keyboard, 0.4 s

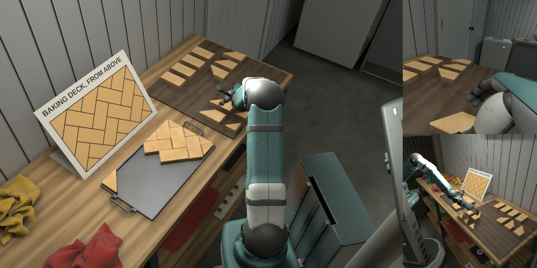R 130 1034 1091, -45 82 36, 56 -6 83, 59, tips 15 10 124, 21 84 125, 4 84 126. Base. Camera 1114, 2 76 65, 100 -3 0

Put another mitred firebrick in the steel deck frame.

> a1 B 0 0 -1.9
